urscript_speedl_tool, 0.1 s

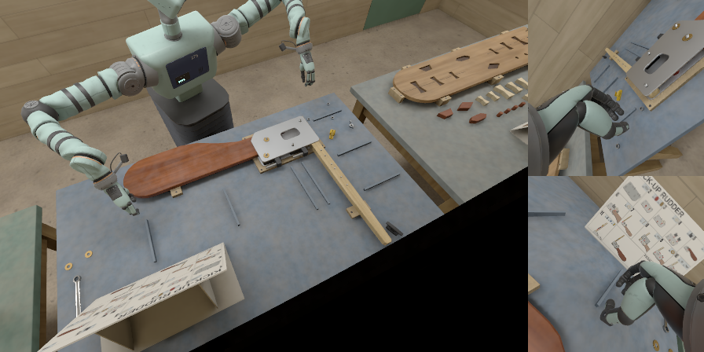R -448 750 341, 10 99 6, 50 0 -87, 16, tips 14 19 90, 14 60 91, 5 36 62. L 160 693 888, 0 100 0, -47 1 88, 12, tips 13 -27 104, 18 -52 105, 3 -51 105. Base. Camera 845, -2 85 52, 100 3 0

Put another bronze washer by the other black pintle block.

speedl(in_tool([-0.240, 0.029, -0.019, -0.03, -0.15, 0.06]), a=5) # right
rq_move(202) # right
set_thumb([0.000, 0.000, 0.000]) # right
set_index([0.000, 0.000, 0.000]) # right
set_middle([0.000, 0.000, 0.000]) # right
speedl(in_tool([0.000, 0.000, 0.000, 0.00, 0.00, 0.00]), a=5) # left
rq_move(214) # left
set_thumb([0.000, 0.000, 0.000]) # left
set_index([0.000, 0.000, 0.000]) # left
set_middle([0.000, 0.000, 0.000]) # left
set_base([0.000, 0.000, 0.00])
